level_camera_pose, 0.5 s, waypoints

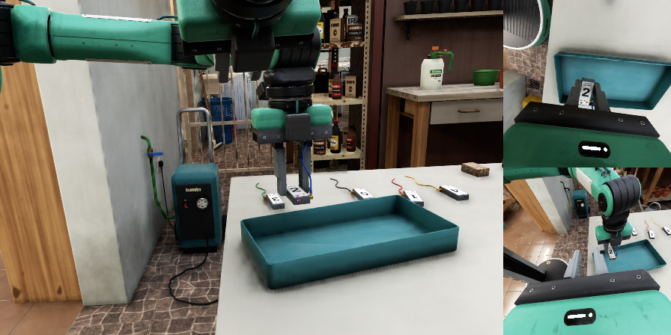R -14 14 423, -12 49 86, 99 -2 15, 24. L 54 197 555, 1 100 -5, 98 0 19, 24. Camera 298, -1 28 96, 100 5 0
R496503356488549586599498515024 L514549389501600495598500519024

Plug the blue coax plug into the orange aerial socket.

R496502354487549586599498516024 L515558386500600500598500519000
